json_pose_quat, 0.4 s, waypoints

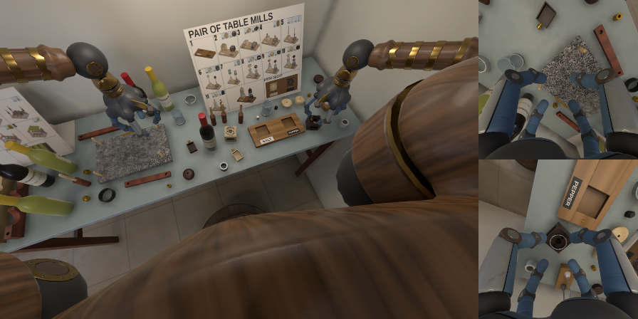R 440 -535 960, 0 -1 -100, 92 -40 0, 69, tips 0 -45 179, 44 0 179, 0 44 179, -44 0 179. L 600 204 1019, 0 0 -100, -100 -5 0, 70, tips 0 45 179, 45 0 179, 0 -45 179, -45 0 179. Base. Camera 91 -21 1621, 36 -13 -92, -34 -94 0
{"right": {"position": [0.440, -0.535, 0.960], "rotation": [0.003, 0.837, 0.547, -0.003], "gripper": 0.069, "thumb": [0.000, -0.045, 0.179], "index": [0.044, 0.000, 0.179], "middle": [0.000, 0.044, 0.179], "ring": [-0.044, 0.000, 0.179]}, "left": {"position": [0.600, 0.204, 1.019], "rotation": [0.002, -0.725, 0.688, 0.000], "gripper": 0.070, "thumb": [0.000, 0.045, 0.179], "index": [0.045, 0.000, 0.179], "middle": [0.000, -0.045, 0.179], "ring": [-0.045, 0.000, 0.179]}, "base": [0.000, 0.000, 0.000]}

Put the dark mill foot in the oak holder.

{"right": {"position": [0.440, -0.535, 0.902], "rotation": [-0.002, 0.835, 0.551, 0.002]}, "left": {"position": [0.599, 0.205, 1.019], "thumb": [0.000, 0.044, 0.178], "index": [0.044, 0.000, 0.179]}}
